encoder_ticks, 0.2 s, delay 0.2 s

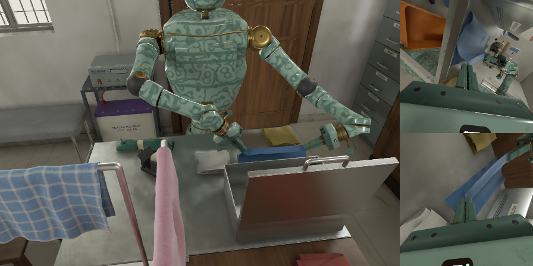R joints 91 9 -110 87 96 -31 -79, 470 131 49, 6 66 -75, 27 71 65, 2. L joints 37 43 -4 54 150 -137 50, 472 391 48, 0 -88 -48, 18 -47 86, 2. Torso joints 292. Base. Camera 1332 -43 769, -81 0 -59, 2 100 -3
3081,2154,795,3038,3140,1696,1155,2,2472,2537,2000,2660,3758,487,2616,2,292,0,0,2048

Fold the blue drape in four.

3127,2161,792,3070,3089,1706,1380,3,2471,2575,1973,2705,3788,559,2754,3,292,0,0,2048
